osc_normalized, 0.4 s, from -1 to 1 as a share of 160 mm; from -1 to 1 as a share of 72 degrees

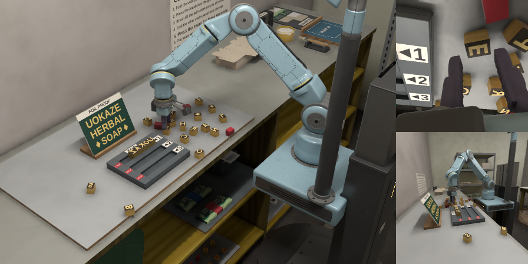R 515 285 61, 0 0 -100, 38 -93 0, 32. Camera -496 1366 1064, 51 -64 -57, -78 -62 0

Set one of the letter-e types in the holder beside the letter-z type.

[0.000, -0.006, -0.021, -0.002, -0.001, 0.012, 0.10]
